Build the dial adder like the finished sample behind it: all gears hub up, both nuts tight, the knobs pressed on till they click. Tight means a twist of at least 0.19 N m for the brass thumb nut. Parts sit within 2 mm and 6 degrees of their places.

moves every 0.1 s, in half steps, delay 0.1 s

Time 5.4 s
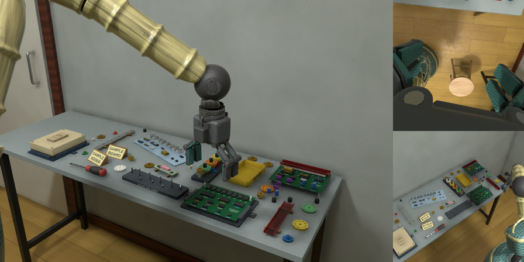C522 R507615463499600500572500431112e406493461

hold
B504500504
B516500515
B531501529
R504504512 B543502541
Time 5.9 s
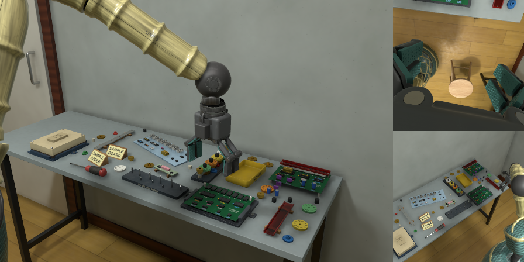C522 R508614471500600500574501433112e407493465

B551502549
B556503552
B556503552
B550502545
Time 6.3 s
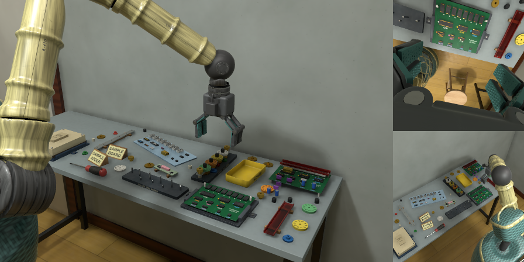C522 R515615517499600500584501446112e414493492

B540501536
R496496492 B527501525
B512500512
R498496493
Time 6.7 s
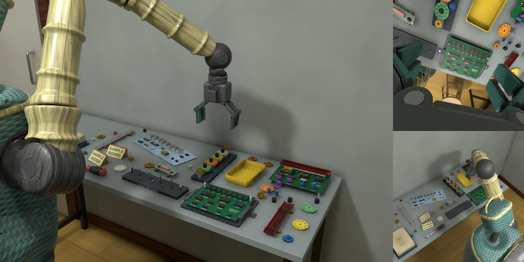C522 R515615546499600499589500454112e418494515

hold
hold
hold
hold
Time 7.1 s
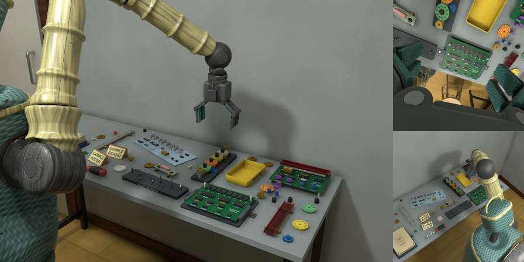C522 R515615546499600499589500454112e418493516

hold
hold
hold
R489514519501502498460
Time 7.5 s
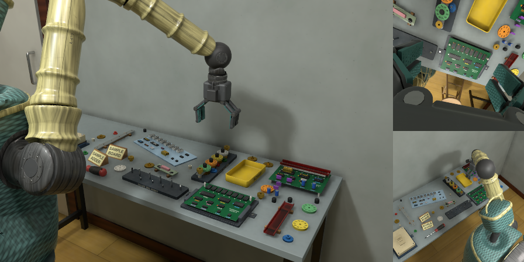C522 R515615546499600500589500454112e418493516

R477530538501504498460
R464546557500506500460
R457556569500506500460e503516525
R455562575500506500464e507518528
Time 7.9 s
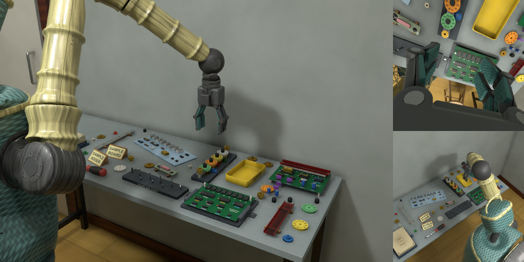C522 R509623555500600499587500451063e416496521

R455566573502506501500e513520528
R455568575502506501500e517520528
R455572575502506501500e526522527
R459574570503506499500e529524530
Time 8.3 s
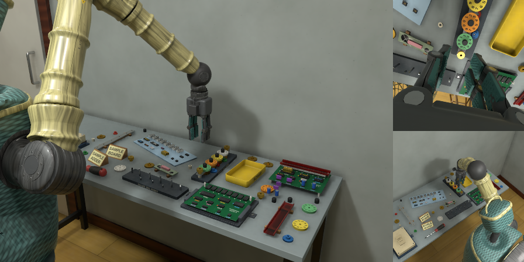C522 R499637571500600499585500447038e419501528

R461578564e535528532
R468576556502504501500e537530531
R476570542502506501500e530534533
R486554525
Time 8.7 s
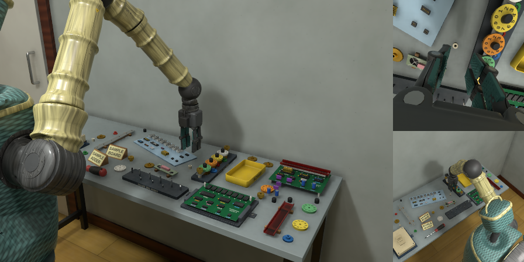C522 R492654584500600500583500444038e425507535

R494536511
R497516503
hold
hold
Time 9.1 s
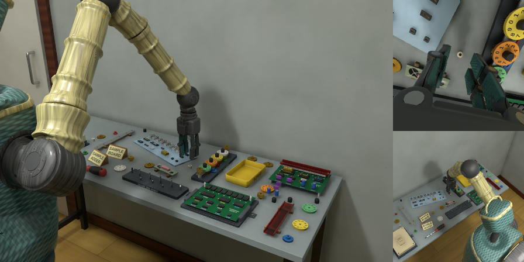C522 R490661587500600500582500443038e428512540

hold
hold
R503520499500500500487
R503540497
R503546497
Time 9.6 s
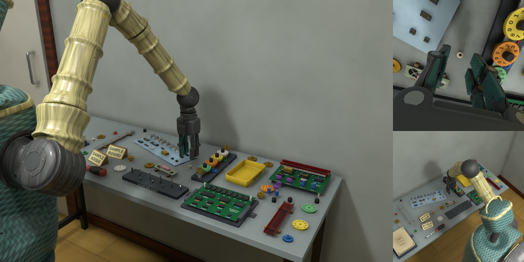C522 R490663587500600500582500443038e429512540

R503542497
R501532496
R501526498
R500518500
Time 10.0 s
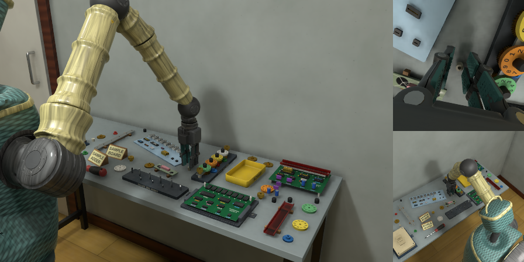C522 R491672586500600500582500443025e435517543

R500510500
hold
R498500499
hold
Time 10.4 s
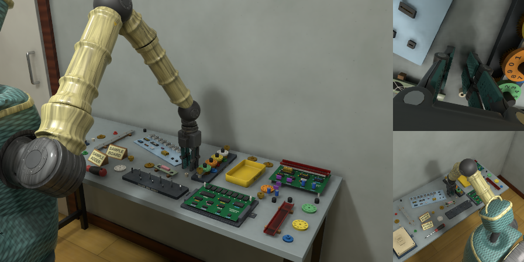C522 R491675586500600500582500443025e436518544

hold
R500482500
R500462500
R498444499
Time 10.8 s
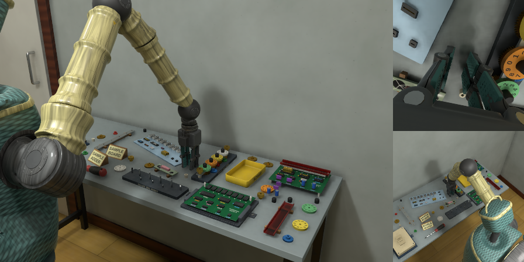C522 R491672586500600500582500443025e435518544

R498434499500502500540e461470479
R499432497498500499540
R495438496498500499540
R490452488500500500540
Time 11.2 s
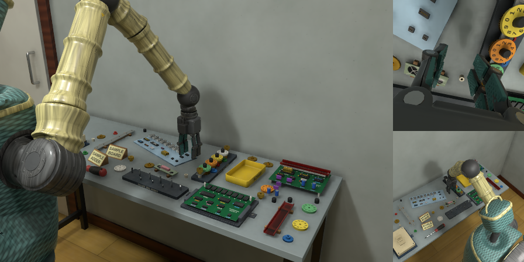C522 R491658586501600500582499443061e428511539

R487470478500500500540
R488486476500500500532
R489494483
R493500491
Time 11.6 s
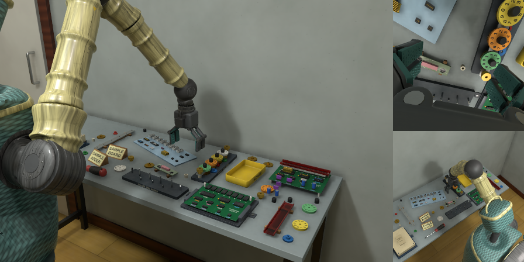C522 R488652581501600500582500443112e423506533

hold
hold
R495500485499514502460
R489500466499528502460
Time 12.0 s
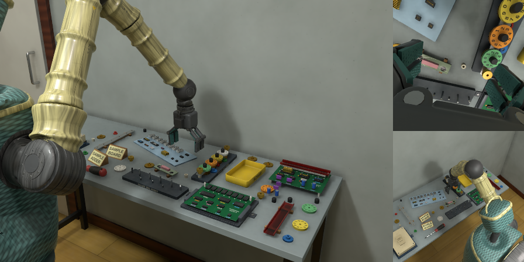C522 R488653580500600500581500441112e423505533

R484502447500534500460e491482478
R480508439500534500460e500480472
R484522447500534500462e501494492
R490534464500534500500
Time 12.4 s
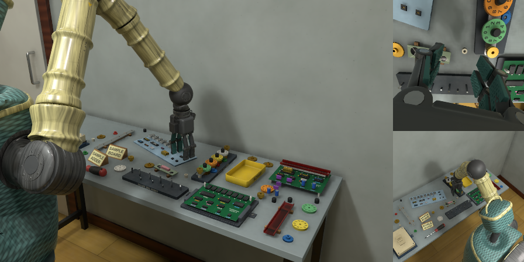C522 R484654569500600500564500423057e421502529

R494534483500534500500
R498524495500532500500
R499512497500520500500
hold
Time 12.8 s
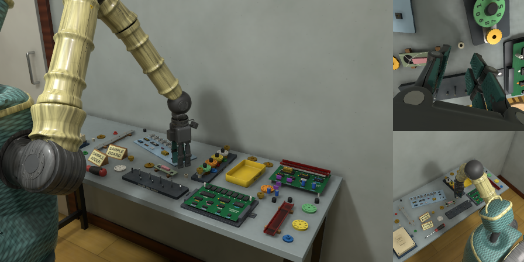C522 R483660565500600500543500410038e421504532

hold
hold
R499508502499496502482
R500516500499490502500
R501524498500488500500
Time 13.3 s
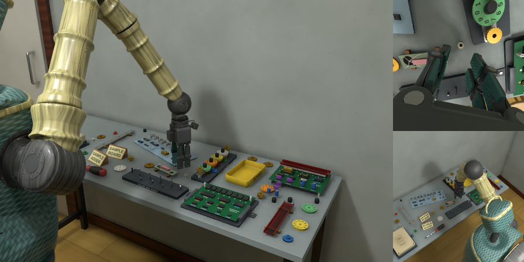C522 R483661565500600500543500410034e422505533

R501526498501490498500
R500518500500494500500
hold
hold
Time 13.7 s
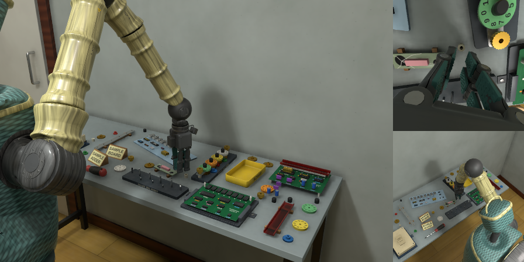C522 R483666565500600500550500413020e427507534

hold
hold
hold
R498504499
R499508497
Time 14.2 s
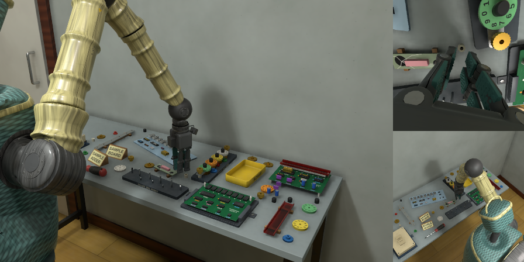C522 R483666565499600500550500413020e427507534

R500510500
R500510500
R498510499
R498512499
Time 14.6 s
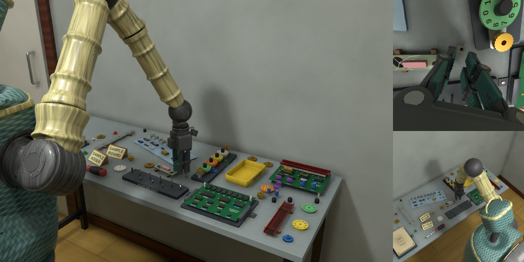C522 R483668565500600500550500413020e429508535

R500512500
R500510500
R500508500
R500510500
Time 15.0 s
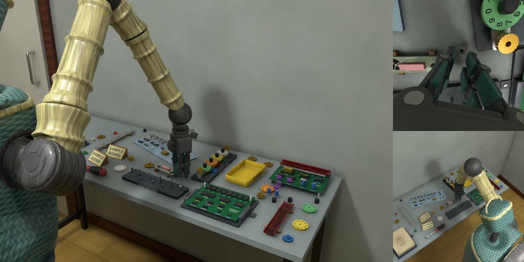C522 R483671565499600500550500413020e431509536

R500510500
R500510500
R500510500
R500510500
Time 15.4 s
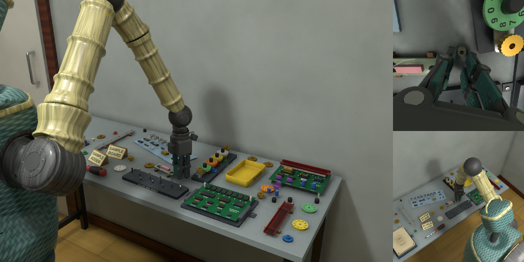C522 R483673565499600500550500413020e432510537

hold
hold
hold
R498500499
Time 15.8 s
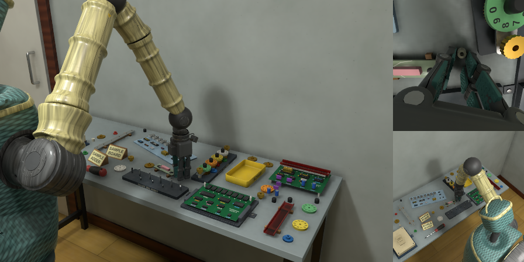C522 R483674565499600500550500413020e433511537

R498500499498500499488
R500500500
hold
hold
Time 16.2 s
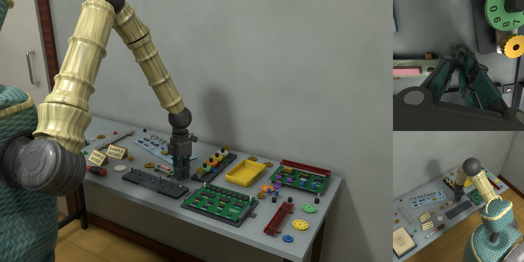C522 R483674565500600499550499413012e432511538

R500496500
R498482499501500498495
R498462499e471480485
R498444499e460474476
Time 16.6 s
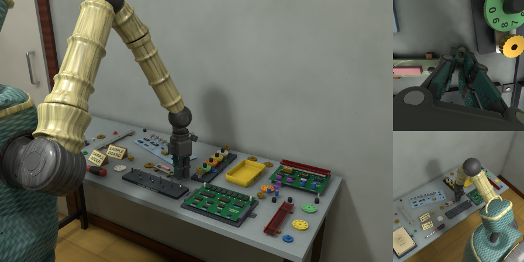C522 R483673565500600499550499413012e431510537

R500434496499496502500e456468469
R496436471499482502500e473460452
R493446440500470500500e496448432
R493468412500464500500e519450422
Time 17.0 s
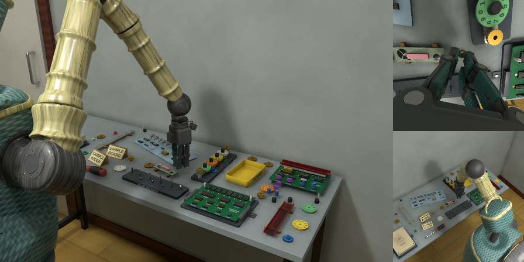C522 R483660563500600500555500416012e423503529

R489488400500462500500e536458422
R489504404497462501500
R490510417498464499500
R494518442498478499500
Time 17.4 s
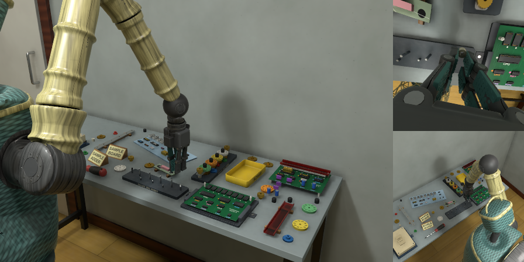C522 R481656542500600500576500435012e431493512

R495520468
R498512489
hold
hold
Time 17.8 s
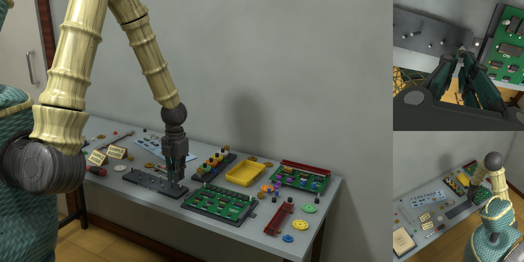C522 R480659534500600500582500443012e437492508

R498500499
R500502500
R503502499
R503504497
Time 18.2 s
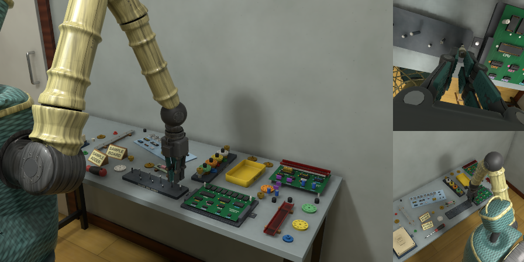C522 R480659534500600500582500443012e437492508

R503506497
R501508498
R500510500
R499510502
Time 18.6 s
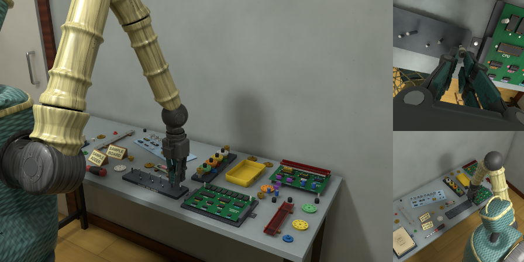C522 R480660533500600500582500443012e438493508

R499510502
R498510499
R498510499
R500510500
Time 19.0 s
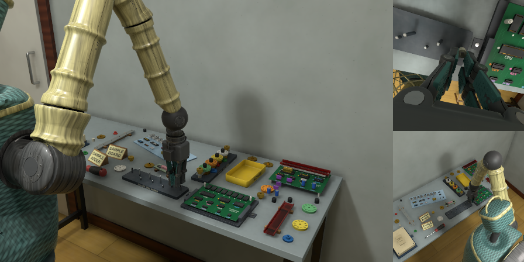C522 R480663533500600500582500443012e441494510

R500510500
R500510500
R498510499
R500512500
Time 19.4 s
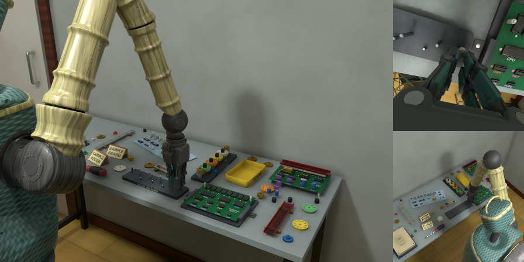C522 R480665533500600500582500443012e443495511

R500510500
R500510500
R500500500
hold
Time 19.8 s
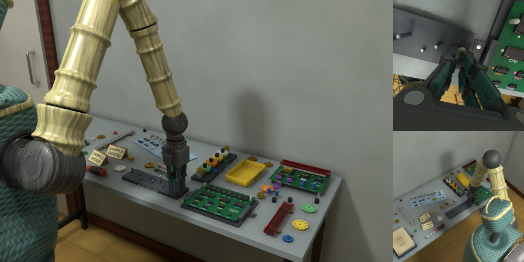C522 R480667533501600500582500443012e445496512

hold
hold
hold
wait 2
R498504499
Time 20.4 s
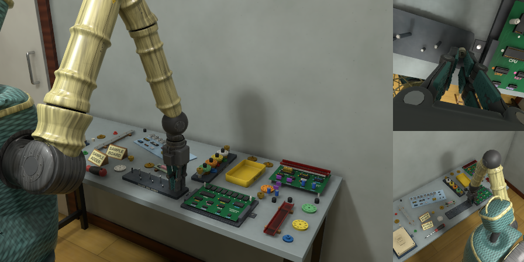C522 R480667533500600500582500443012e445496512

R498508499
R500512500
R500516500
R500520500
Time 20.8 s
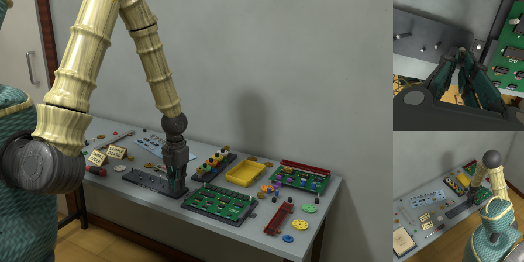C522 R480667533501600501582500443012e445496511

R500500500
hold
R500498500500500500500
hold
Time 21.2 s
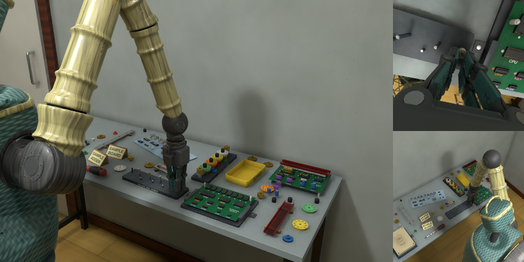C522 R480667534500600500582500443012e445496512

hold
hold
R498500499
R498506499
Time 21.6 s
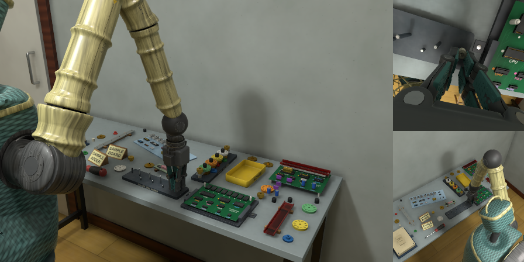C522 R480667534500600500582500443012e446496511

R500510500
R500512500
R500516500497500501500
R500520500
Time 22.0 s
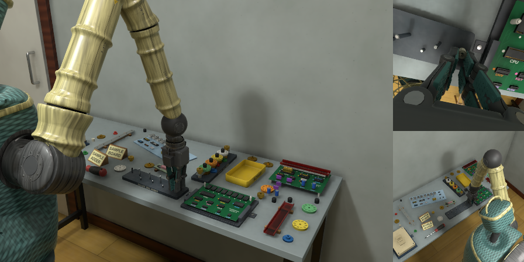C522 R480667533501600501582500443012e447496511

R501514498
R499510497
R499508497
hold
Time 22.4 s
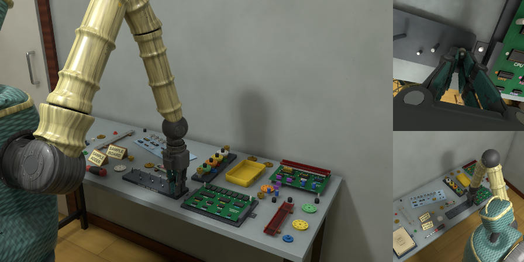C522 R480671534500600500582500443012e449499514

hold
R500502500500500500510
R500502500500500500506
hold
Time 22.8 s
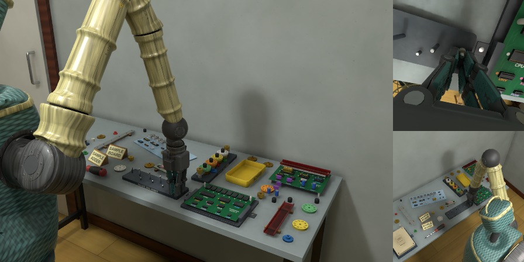C522 R480671533500600500582500443013e450499514

R498500499
R498498499
R500486500
R500472500
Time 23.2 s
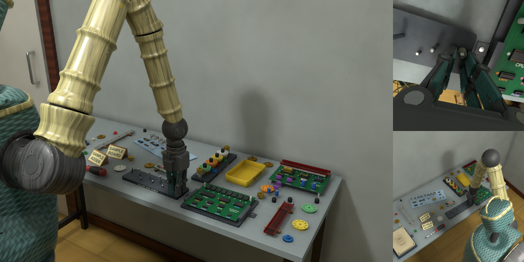C522 R480671533500600500582500443018e450499514

R498456499
R497446503500498500520
R481446523500492500500
R458454548500482500500
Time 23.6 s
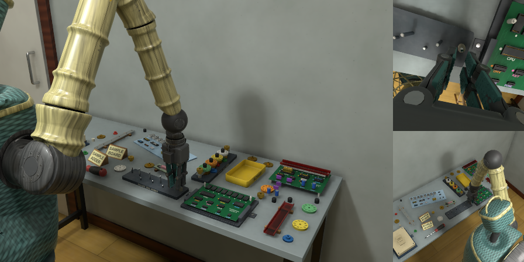C522 R480663534500600500582500443018e442494509

R442468570499478502500
R432484579499478502500
R430496583500476500500e440508535
R427500586500476500500
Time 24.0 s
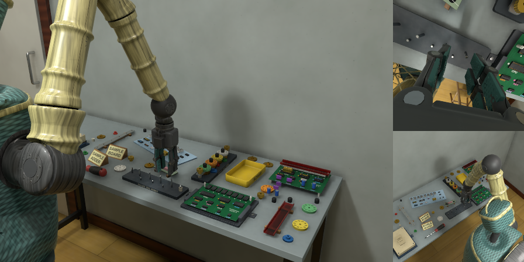C522 R469656547500600500590500456038e427491510

R425500585502476501500
R428500584501478503500
R430500585501478503500
R427502586502476501500
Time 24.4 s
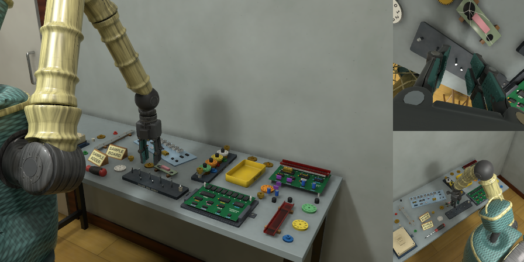C522 R453656565500600499596499472038e414494518

R427502586502476501500e497512520
R427500586501476503500e517512517
R430500585501478503500e522514521
R427500586502478501500e521516525
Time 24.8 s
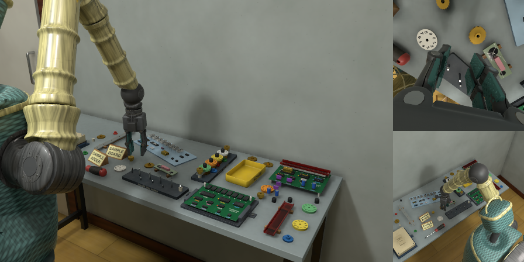C522 R438656583500600499600500490038e410498524

R425500587502476501500e518520530
R430500585502476501500e522524532
R430500583501478503500e525528535
R430500585501478503500e520532537
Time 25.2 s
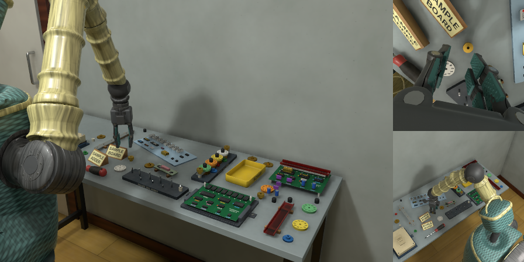C522 R422656602501600499600499508038e413502530

R428500584502478501500e516534542
R429500582502478501500e515538544
R430500583502476501500e515542546
R430502583502476501500e514548548
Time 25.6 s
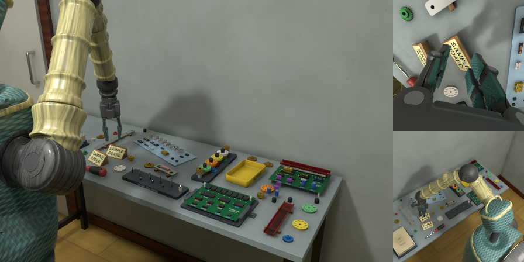C522 R406656620500600499597500525038e416510539

R430500585502478501500e515552551
R429500582502478501500e513558552
R429502582502476501500e510564553
R431504581500476500500e509570555
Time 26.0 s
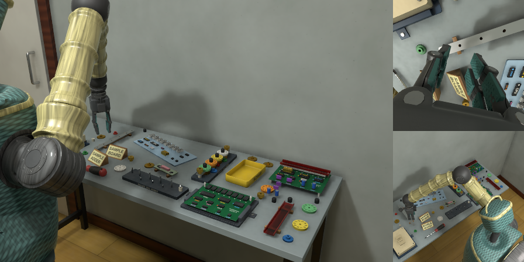C522 R390656639501600500591500542038e418521550

R438508573500478500500e514572552
R450514560501480503500e511568545
R466518539501486503500e506550530
R481518521502494501500e506532519
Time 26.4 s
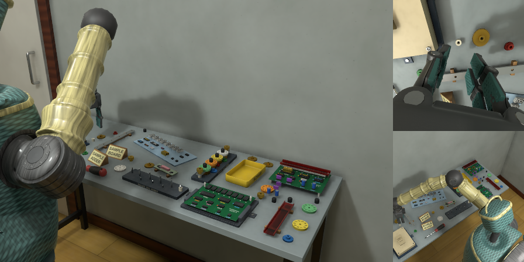C522 R377657655500600499583500556038e420537562

R493512508e505514508
hold
hold
hold
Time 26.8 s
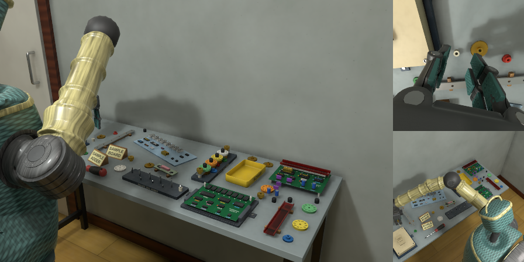C522 R375660658500600500581500559038e421541565

R499506497500506500477
R498516495500510500500
R498524493500510500500e509512505
R498530493500510500500e520522510
